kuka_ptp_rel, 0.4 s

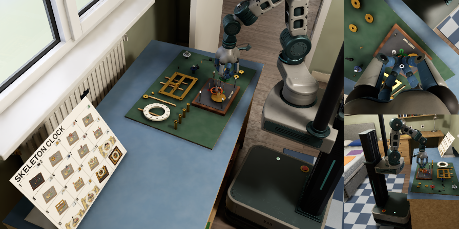R joints 57 -87 3 130 0 46 -59, 412 1 138, 0 0 -100, 3 100 0, 7, tips 0 -13 156, 13 0 157, 0 13 157, -13 0 157. Torso joints 521. Base. Camera -13 1253 1139, 35 -62 -70, -87 -49 0

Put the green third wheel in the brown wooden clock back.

PTP_REL {A1 0.26, A2 -0.13, A3 1.51, A4 1.48, A5 -0.16, A6 -3.84, A7 -0.02}
GRIP(0.0)
